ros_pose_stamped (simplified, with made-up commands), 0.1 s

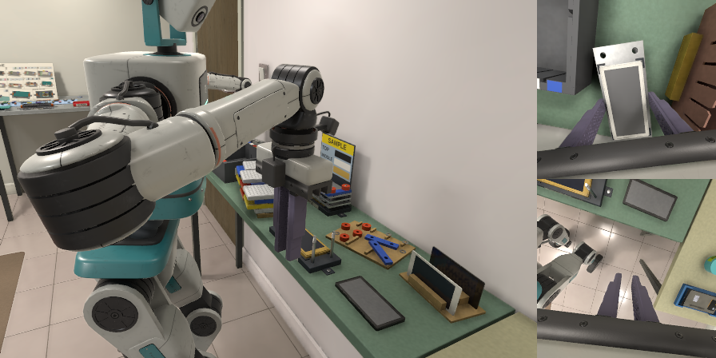R 300 -336 176, 0 0 -100, 50 -87 0, 20. L 250 745 46, 0 0 -100, -67 75 0, 81. Base. Camera 215 -836 500, 9 92 -37, 100 -9 2
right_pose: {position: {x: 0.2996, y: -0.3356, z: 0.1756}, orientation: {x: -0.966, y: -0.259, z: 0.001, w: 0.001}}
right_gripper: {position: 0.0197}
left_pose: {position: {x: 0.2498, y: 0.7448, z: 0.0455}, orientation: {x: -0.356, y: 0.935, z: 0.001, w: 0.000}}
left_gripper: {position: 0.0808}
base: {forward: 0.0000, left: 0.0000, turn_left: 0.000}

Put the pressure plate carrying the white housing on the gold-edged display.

right_pose: {position: {x: 0.2993, y: -0.3357, z: 0.1757}, orientation: {x: -0.966, y: -0.259, z: 0.001, w: 0.001}}
left_pose: {position: {x: 0.2457, y: 0.7454, z: 0.0775}, orientation: {x: -0.356, y: 0.935, z: 0.001, w: 0.002}}
left_gripper: {position: 0.0748}
base: {forward: 0.0000, left: 0.0001, turn_left: 0.000}
